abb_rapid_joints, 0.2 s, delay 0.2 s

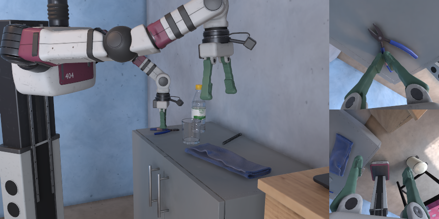R joints 87 13 35 -164 115 -149, 595 -85 305, 9 -3 -100, -30 -95 0, 100. L joints -43 83 83 -85 50 -10, 175 542 23, 0 0 -100, 26 -96 0, 0. Torso joints 763. Camera 826 -976 457, -38 90 -21, 92 39 0
T_ROB_R: MoveAbsJ [87.0,12.5,35.3,-163.8,114.9,-149.4], vmax, fine, tool0;
T_ROB_R: g_MoveTo 100.0;
T_ROB_L: MoveAbsJ [-42.8,83.2,82.8,-84.8,49.8,-9.6], vmax, fine, tool0;
T_ROB_L: g_MoveTo 0.0;
Set_torso [763.0];

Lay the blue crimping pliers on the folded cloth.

T_ROB_R: MoveAbsJ [87.0,12.4,35.3,-163.9,114.9,-149.4], vmax, fine, tool0;
T_ROB_L: MoveAbsJ [-48.8,86.8,85.1,-80.0,44.7,-8.0], vmax, fine, tool0;
T_ROB_L: g_MoveTo 28.0;
